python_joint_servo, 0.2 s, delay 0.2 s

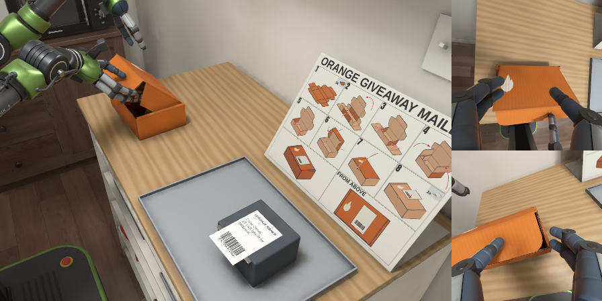R joints -30 -23 127 22 -39 104, 461 -32 162, 76 2 -65, -12 -98 -18, 73, tips 0 -46 146, 12 45 147, -12 44 147. L joints -3 10 116 50 -99 106, 549 90 222, 32 -17 -93, -5 -98 17, 73, tips 0 46 145, 12 -44 146, -12 -45 147. Torso joints 725. Base. Camera 235 -916 624, 41 67 -62, 85 -52 1
right.servo_j([-0.518, -0.396, 2.217, 0.376, -0.688, 1.817])
right.gripper.move(0.073)
right.move_thumb(0.000, -0.046, 0.146)
right.move_index(0.012, 0.045, 0.147)
right.move_middle(-0.012, 0.044, 0.147)
left.servo_j([-0.057, 0.177, 2.033, 0.867, -1.730, 1.842])
left.gripper.move(0.073)
left.move_thumb(0.000, 0.046, 0.145)
left.move_index(0.012, -0.044, 0.146)
left.move_middle(-0.012, -0.045, 0.147)
torso.move(0.725)
base.move(0.000, 0.000, 0.000)

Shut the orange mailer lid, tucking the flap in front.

right.servo_j([-0.626, -0.374, 2.224, 0.040, -0.698, 2.210])
left.servo_j([-0.183, 0.313, 1.737, 0.633, -1.731, 1.824])
left.move_thumb(0.000, 0.047, 0.145)
left.move_middle(-0.012, -0.045, 0.146)
